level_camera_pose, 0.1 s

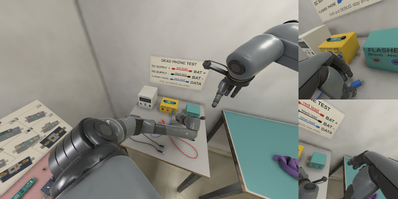R 305 274 331, 0 100 0, 72 0 69, 96, tips 17 -13 122, 29 106 123, 6 107 125, -18 107 121. L 264 654 493, 20 96 21, 45 9 -89, 23, tips 17 -27 124, 25 -66 125, 6 -67 125, -13 -40 66. Base. Head 46 41. Camera 699, 0 65 76, 100 0 0
R576569333500600500572500569096t500500500i500500500m500500500r500500500 L566664373520596521545509411023t500500500i500500500m500500500r500500500 B500500500 E500500

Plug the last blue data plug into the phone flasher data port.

L567668374521596521545509411023m500501500
